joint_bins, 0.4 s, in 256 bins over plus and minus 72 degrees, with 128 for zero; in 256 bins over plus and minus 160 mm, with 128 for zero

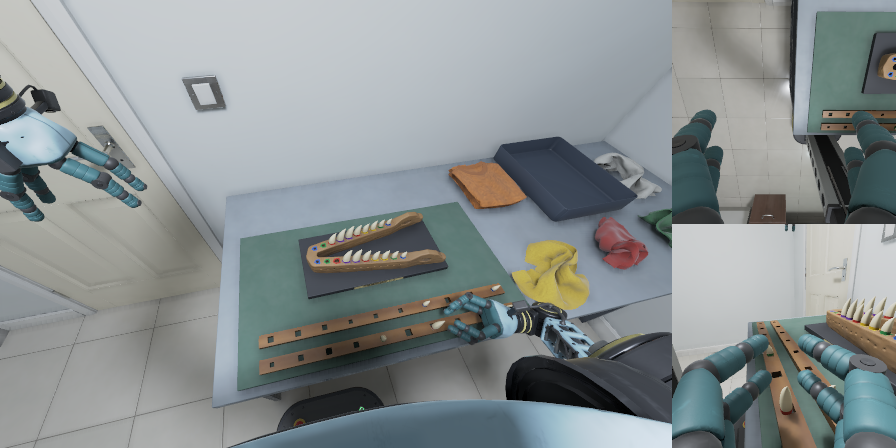R joints -20 38 7 58 -48 105 142, 256 -332 101, 23 97 3, 97 -23 -4, 25, tips 19 -21 131, 19 20 131, -19 20 131, -19 -20 131. L joints 107 60 -86 97 -79 107 -51, 469 300 430, 0 0 -100, 0 -100 0, 112, tips 19 66 131, 19 -66 131, -19 -66 131, -19 66 131. Torso joints 778. Base. Head -12 52. Camera 126 -16 711, 60 -13 -79, -21 -98 0

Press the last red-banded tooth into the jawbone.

154 149 92 130 114 133 124 51 128 128 129 128 130 129 128 129 129 128 125 129 128 128 128 128 128 128 128 255 128 128 128 128 128 128 128 128 128 128 128 128 128 128 128 128 128 128
